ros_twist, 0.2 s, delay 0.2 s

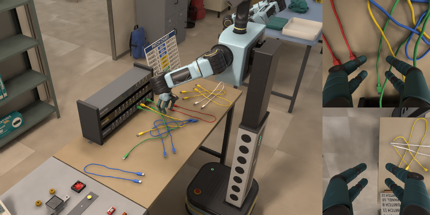R 271 -422 236, 0 0 -100, 0 100 0, 37, tips 19 -27 131, 19 27 131, -19 27 131, -19 -27 131. L 404 113 45, 0 0 -100, 17 99 0, 38, tips 19 27 131, 19 -27 131, -19 -27 131, -19 27 131. Base. Camera -419 1483 1219, 43 -69 -59, -85 -53 0

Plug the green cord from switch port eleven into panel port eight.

right_twist: {linear: {x: 0.000, y: 0.000, z: 0.000}, angular: {x: 0.00, y: 0.00, z: 0.00}}
right_gripper: {position: 0.038}
right_thumb: {thumb_x: 0.000, thumb_y: 0.000, thumb_z: 0.000}
right_index: {index_x: 0.000, index_y: 0.000, index_z: 0.000}
right_middle: {middle_x: 0.000, middle_y: 0.000, middle_z: 0.000}
right_ring: {ring_x: 0.000, ring_y: 0.000, ring_z: 0.000}
left_twist: {linear: {x: 0.048, y: 0.004, z: -0.018}, angular: {x: 0.00, y: 0.00, z: -0.10}}
left_gripper: {position: 0.028}
left_thumb: {thumb_x: 0.000, thumb_y: 0.000, thumb_z: 0.000}
left_index: {index_x: 0.000, index_y: 0.000, index_z: 0.000}
left_middle: {middle_x: 0.000, middle_y: 0.000, middle_z: 0.000}
left_ring: {ring_x: 0.000, ring_y: 0.000, ring_z: 0.000}
cmd_vel: {linear: {x: 0.000, y: 0.000}, angular: {z: 0.00}}
